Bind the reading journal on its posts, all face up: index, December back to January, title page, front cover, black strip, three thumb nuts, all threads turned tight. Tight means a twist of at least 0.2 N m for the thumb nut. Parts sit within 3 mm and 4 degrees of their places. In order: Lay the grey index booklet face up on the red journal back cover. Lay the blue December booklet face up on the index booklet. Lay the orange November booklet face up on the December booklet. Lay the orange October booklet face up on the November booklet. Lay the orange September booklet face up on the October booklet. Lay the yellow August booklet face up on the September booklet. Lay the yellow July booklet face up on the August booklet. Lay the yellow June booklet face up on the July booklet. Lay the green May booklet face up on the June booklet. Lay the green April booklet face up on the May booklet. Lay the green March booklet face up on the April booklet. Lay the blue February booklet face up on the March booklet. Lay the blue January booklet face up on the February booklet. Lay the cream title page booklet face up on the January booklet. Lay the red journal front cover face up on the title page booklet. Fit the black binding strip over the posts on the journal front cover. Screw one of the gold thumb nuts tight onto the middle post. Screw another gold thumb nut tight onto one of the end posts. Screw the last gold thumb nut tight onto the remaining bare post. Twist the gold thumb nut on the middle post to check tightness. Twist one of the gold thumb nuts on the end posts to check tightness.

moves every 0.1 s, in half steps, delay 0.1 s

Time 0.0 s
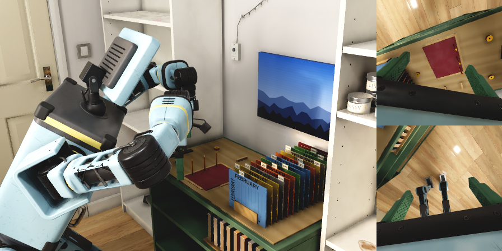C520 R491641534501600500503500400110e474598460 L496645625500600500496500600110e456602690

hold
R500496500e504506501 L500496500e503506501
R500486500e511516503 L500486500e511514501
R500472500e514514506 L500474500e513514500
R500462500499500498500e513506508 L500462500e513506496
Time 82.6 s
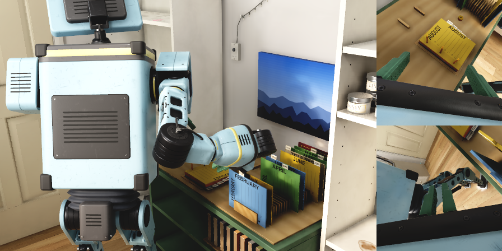C520 R527654564440565546578560517012e492606504 L495662664562570466452500412110e386620668

R588482479509478457500e538496501
R586490481508478458500e537500503
R581500485508476458500e531508505
R577508484507476456500e523514507
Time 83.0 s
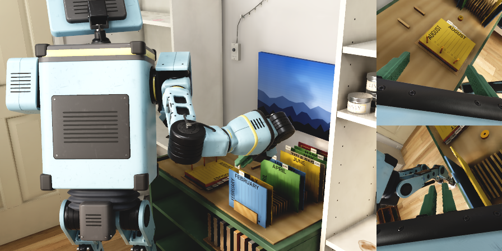C520 R546651559455579541588531535012e500606505 L495662664562570466452500412110e386620668

R569518478506476458500
R558524471502474461500
R543524472500476466500
R532520475498480473500
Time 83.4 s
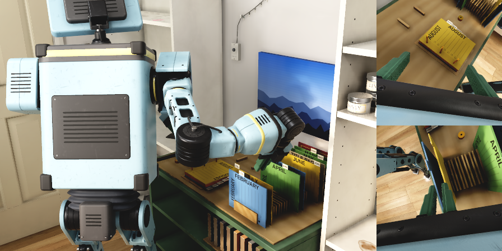C520 R557655554471588538586507550012e502609506 L495662664562570466452500412110e386620668

R517512486498490486500
hold
R499502498500500500500
hold
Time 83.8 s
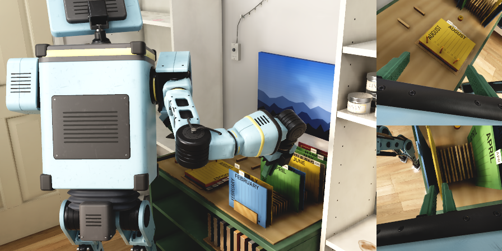C520 R561657552476591535583500556012e501609506 L495662664562570466452500412110e386620668

R500500500
R500502500
R500518500
R500540500
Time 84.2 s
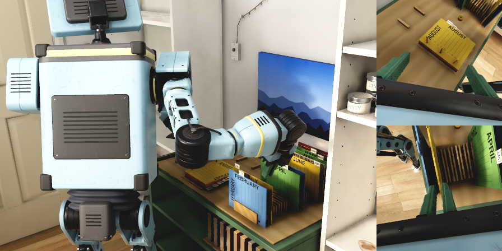C520 R561660552476591535583500556012e501610506 L495662664562570466452500412110e386620668

R499558498
R499566498
R502554499e499530511
R500536500499500498488
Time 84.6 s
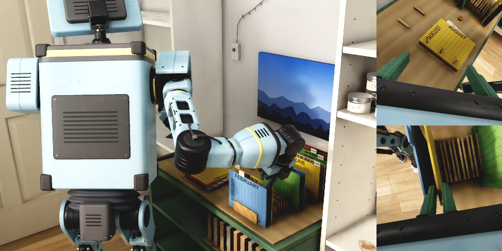C520 R561671552476590535583500556012e501616508 L495662664562570466452500412110e386620668

R500518500
R500506500500500500500
hold
hold
Re503486495
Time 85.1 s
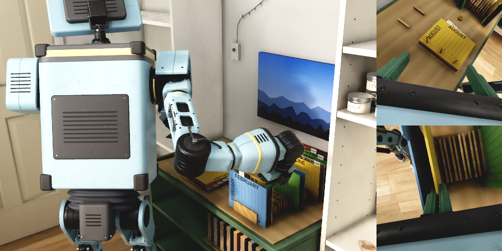C520 R560674552476591535583500556003e501617508 L495662664562570466452500412110e386620668

Re510470491
Re509464489
R499486503
R498460507e494502500
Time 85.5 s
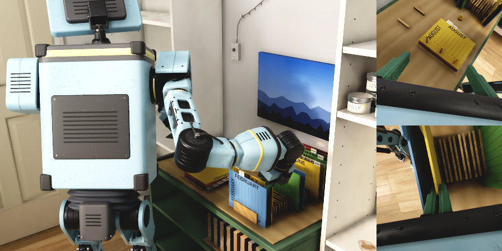C520 R560673552476591535583500556003e502611506 L495662664562570466452500412110e386620668

R491426518503500503500e490510501
R479396534511502509500
R470388551519506519500
R465400568523512533500
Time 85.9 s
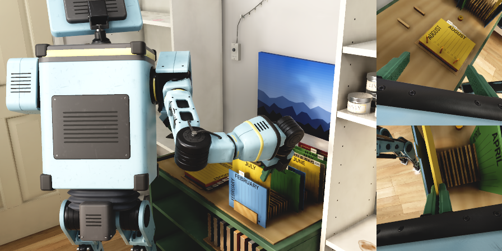C520 R556653558471586541584502554003e502609506 L495662664562570466452500412110e386620668

R465418580525516540500
R466432591524518543500
R463448594522520543500
R456466592518522545500
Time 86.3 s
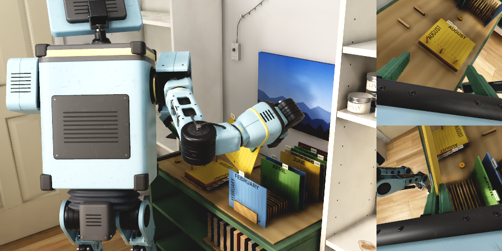C520 R550639575456569557587518546003e507608506 L495662664562570466452500412110e386620668

R449478585516522545500e499514504
R442486581514522546500e491518505
R435494573511520547500e478530505
R431502566509520548500
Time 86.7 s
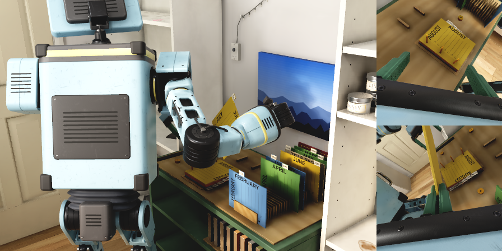C520 R538634593447545571583542536003e505612507 L495662664562570466452500412110e386620668

R428512563509522548500
R424518560506524546500
R422526552504526545500
R422534546501528544500e411528511
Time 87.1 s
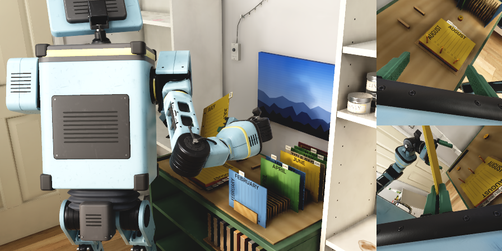C520 R522637606447523582569568525003e493619508 L495662664562570466452500412110e386620668

R430540537499528542500e404524514
R442546529496528541500
R459558522494530540500
R478574515494530540500e458498507
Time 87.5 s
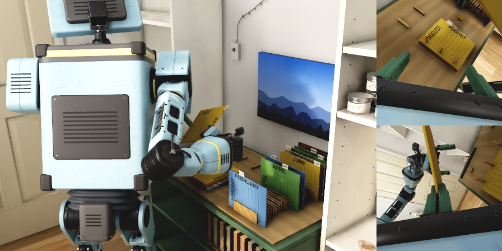C520 R508647614461509592547587511003e473623512 L495662664562570466452500412110e386620668

R497588509492528540500e501496497
R513598507488526542500e513512502
R525594505485524538500e508526512
R532574507489518531500
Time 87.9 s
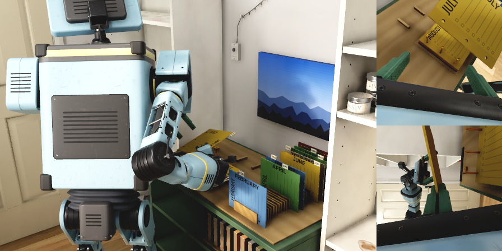C520 R508666616479507598519598497003e474626513 L495662664562570466452500412110e386620668

R527550504491510519500
R513524502497504509500
hold
hold
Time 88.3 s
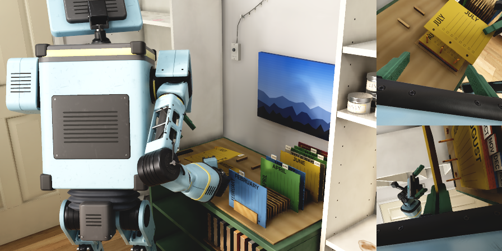C520 R513675617485509598505599492003e476629514 L495662664562570466452500412110e386620668

hold
hold
R500502515
R503506529500498500500
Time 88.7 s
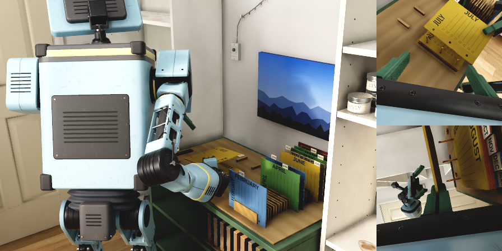C520 R512675619484509598505600492003e477629515 L495662664562570466452500412110e386620668

R502510527
R502514514
R499514504
R498516501
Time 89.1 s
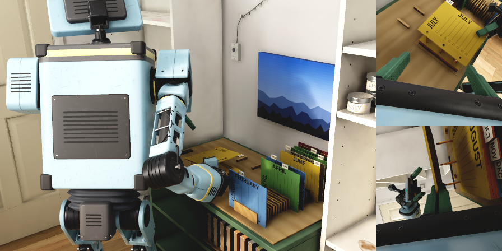C520 R513678622484509598506599491003e480633516 L495662664562570466452500412110e386620668

R500520500
R500520500e499514511
R500514500e496510508
Re497504503
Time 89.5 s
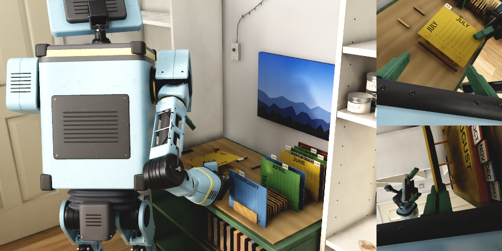C520 R513682622484509598505599492003e479635518 L495662664562570466452500412110e386620668

hold
hold
R500520500494500495500
R500536500491500492500
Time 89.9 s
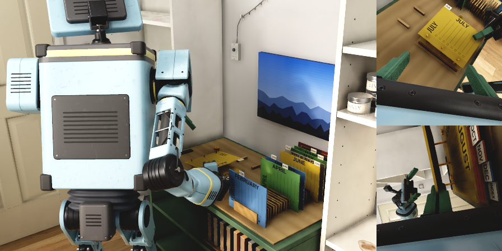C520 R513685622484512598508599489003e480635518 L495662664562570466452500412110e386620668

R500534500492500494500
R500522500495500497510
R500510500497500499509
hold
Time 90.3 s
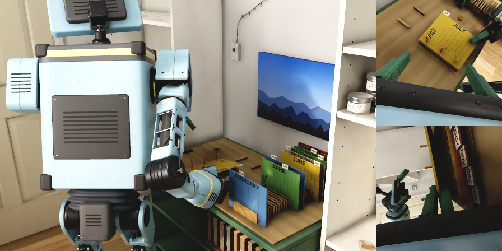C520 R513689622484516597510598486012e481637519 L495662664562570466452500412110e386620668

hold
R497500497500498500500
R477502488499486503500e509494495
R457502478497474505500
R446500469495468506500
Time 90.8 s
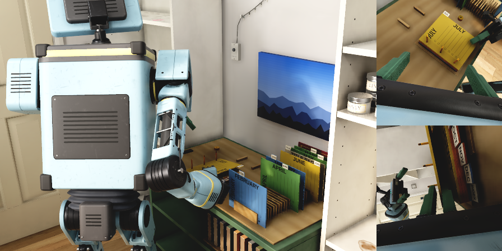C520 R509689620477516596510598486012e483635517 L495662664562570466452500412110e386619668

R445496459497466503500
R443478445501470497500
R447456433503474491500e487438464
R466434425507474483500e490424461
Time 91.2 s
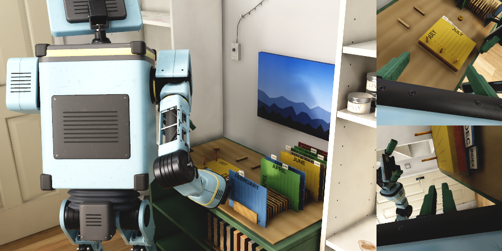C520 R496684608454518587515598488012e486625511 L495662664562570466452500412110e386620668

R490418423509470476500e505416463
R513410429511470469500e503420470
R532410435511472467500e476448484
R553414448512474465500e466490500
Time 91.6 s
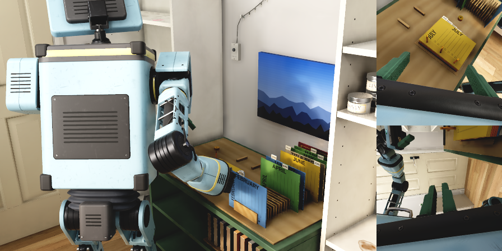C520 R498666592441523577537593500012e484609505 L495662664562570466452500412110e386620668

R570424457511474463500e482526510
R588436468511476461500e515546514
R604448478511478461500e556530505
R614462489509480462500e591512503
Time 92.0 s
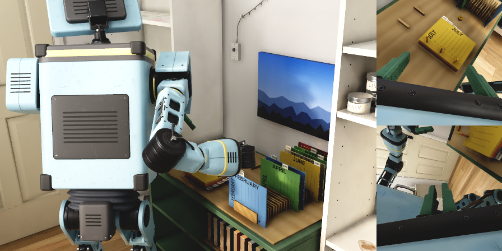C520 R513653585437535569558580513012e487614507 L495662664562570466452500412110e386620668

R620472500504482461500e605504507
R620482508502482460500
R624490513501482458500
R626498519499484458500
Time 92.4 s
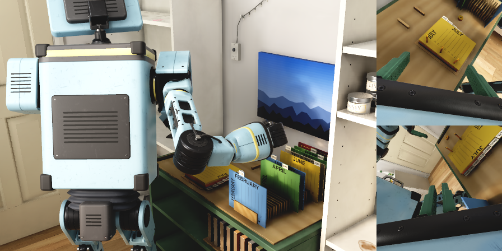C520 R542647585441554560578556527012e510614509 L495662664562570466452500412110e386620668

R626504521497484459500e599496534
R626510521496484459500e594494539
R629512522495484458500e589490543
R629518522493484458500e584486547
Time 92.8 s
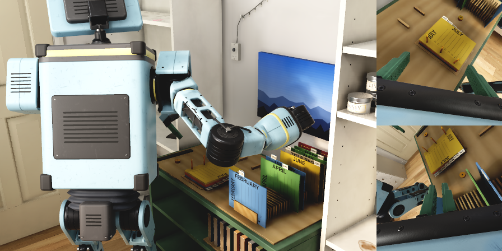C520 R565648588451570552587535535012e531612517 L495662664562570466452500412110e386620668

R624524520489482459500e581482552
R622528516489478459500e574484554
R615530512492478461500e559502555
R594528506494480466500e542514547
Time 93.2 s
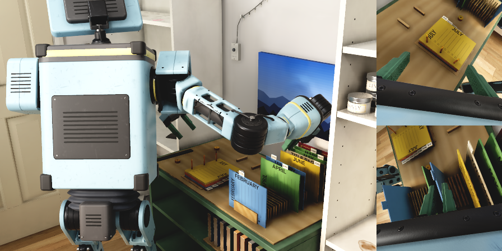C520 R591653592466585541587512548012e547609529 L495662664562570466452500412110e386620668

R568524502494482475500e527508533
R538516501497490484500e514506519
Re503500503
hold
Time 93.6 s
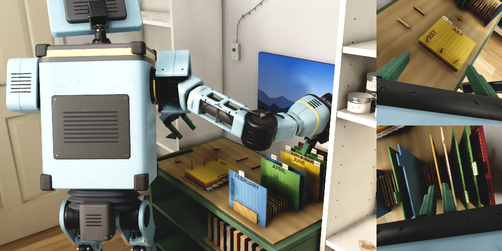C520 R603657593476591535583500556012e551610534 L495662664562570466452500412110e386620668

hold
R500520500
R500540500
R502558499
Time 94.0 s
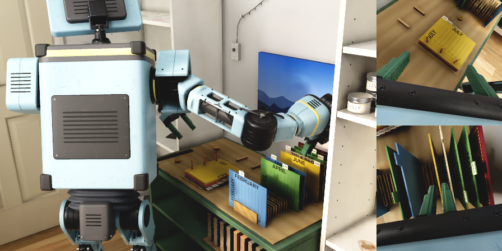C520 R603661593476591535583500556012e550612534 L495662664562570466452500412110e386620668

R502566499
R499556498
R500534500
R500516500
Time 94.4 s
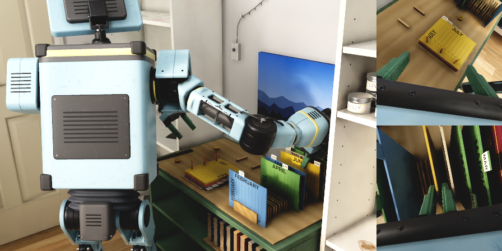C520 R603672593476590535583500556012e550615535 L495662664562570466452500412110e386620668

hold
hold
R500500500500500500488
hold
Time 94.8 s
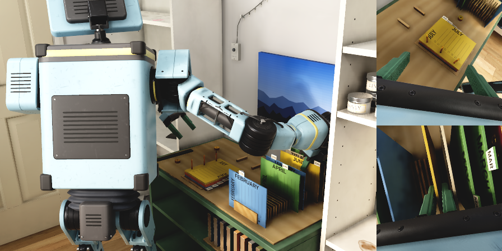C520 R603674593476591535583500556004e550615535 L495662664562570466452500412110e386620668

hold
hold
R497500505
R481500531
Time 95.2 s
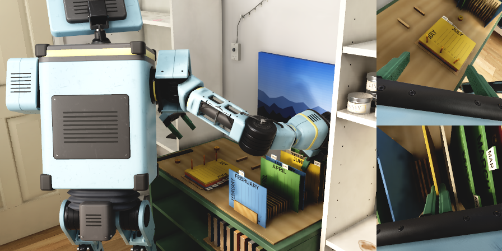C520 R603674593476591535583500556003e550615535 L495662664562570466452500412110e386620668

R463500556
R472500543
R488500516
hold
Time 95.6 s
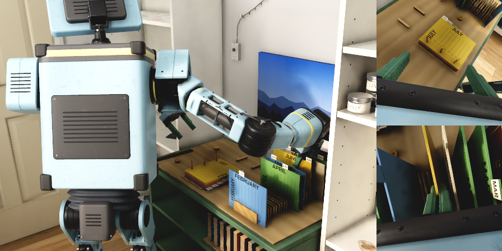C520 R598673601476591535583500556003e550616535 L495662664562570466452500412110e386620668

hold
R500500500500500500510
R500500500500500500509
hold
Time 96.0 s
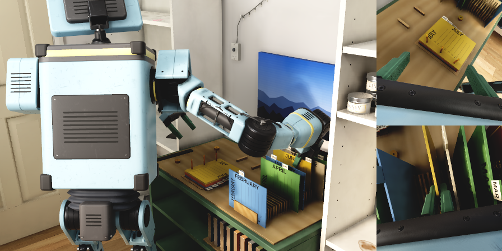C520 R598673601476591535583500556012e550616535 L495662664562570466452500412110e386620668

hold
R505500494
R521500472
R535500451e501502502
